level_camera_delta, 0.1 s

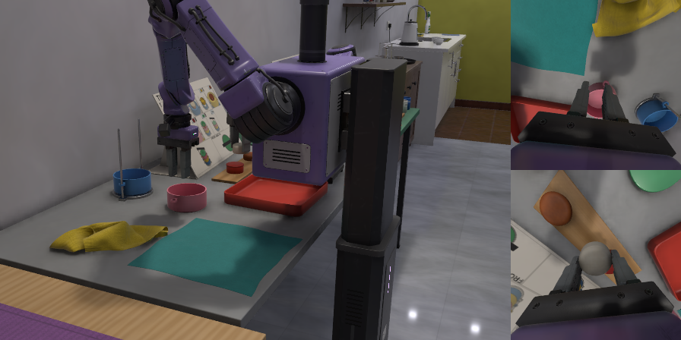R -45 492 1820, -1 100 0, 61 0 -80, 55. L -192 445 1383, 0 100 0, -91 0 41, 27. Base. Camera 577, 0 30 95, 100 -1 0

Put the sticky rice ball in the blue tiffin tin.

R468482461500500500499 L499500500500500500500 B500500500
